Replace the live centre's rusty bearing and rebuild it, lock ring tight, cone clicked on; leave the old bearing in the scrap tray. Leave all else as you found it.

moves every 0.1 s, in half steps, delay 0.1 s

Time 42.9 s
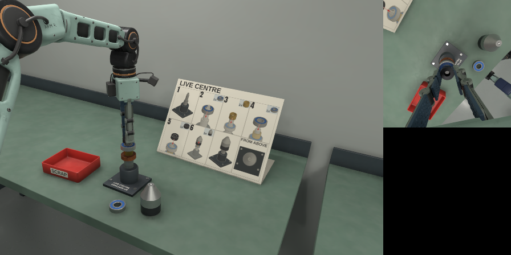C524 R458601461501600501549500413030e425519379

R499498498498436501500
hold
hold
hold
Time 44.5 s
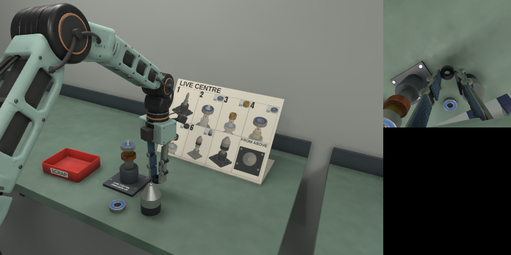C524 R482629447500600500574500432030e447519377

R499534498
R500524500
R500512500
hold
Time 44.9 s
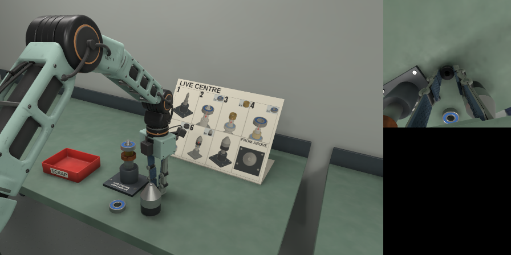C524 R482638447500600500574500432030e450522379

hold
R501500502
hold
hold
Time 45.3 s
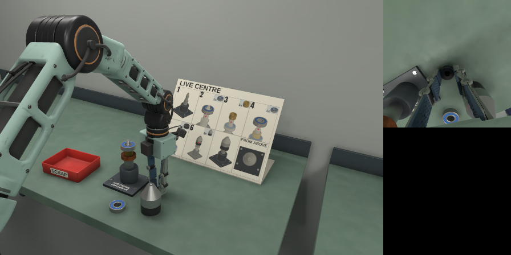C524 R482638447500600501574500432030e450522379

hold
R500502500500500500516
hold
hold
hold
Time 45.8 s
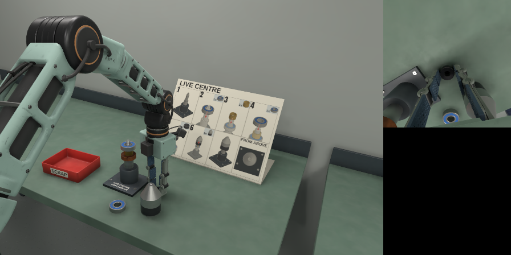C524 R482638447500600501574500432041e450522379

R500498500
R500480500
R500452500
R499424498
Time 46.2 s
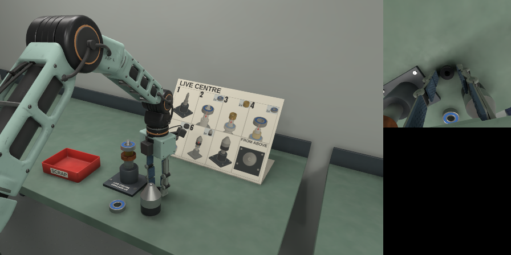C524 R482637447500600500574500432047e450522379

R499406498
R500398500
R498396501500500500500
R484404507506496494500
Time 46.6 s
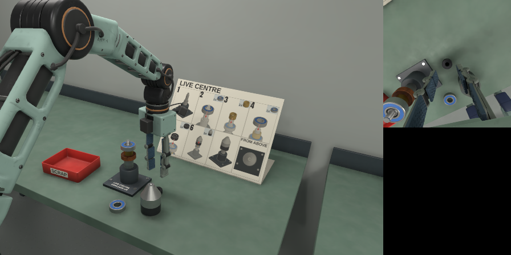C524 R481617447500600501574500432047e448514372

R465416519515492486519e457456458
R448440526522490482500e446454453
R445464528525490480500e449460454
R445482528525488480500
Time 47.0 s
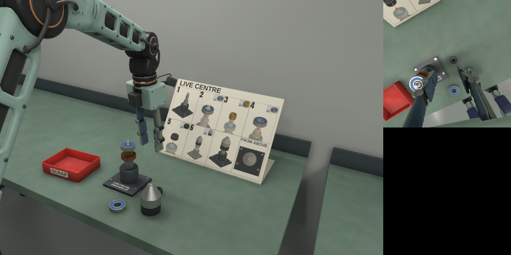C524 R475599451509599512577501436055e441505363

R443490529527488479500
R445494528525490480500
R450494525524490481500
R461498521520492486500
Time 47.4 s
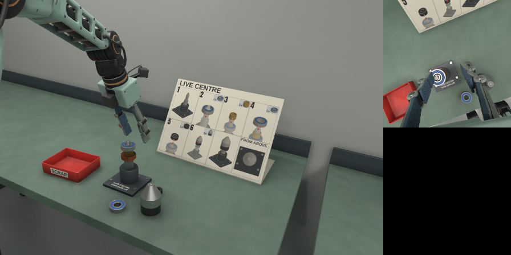C524 R463597457522592532582500443065e431499355

R475504513512494493500
R488504507505496497500
R497502502
hold
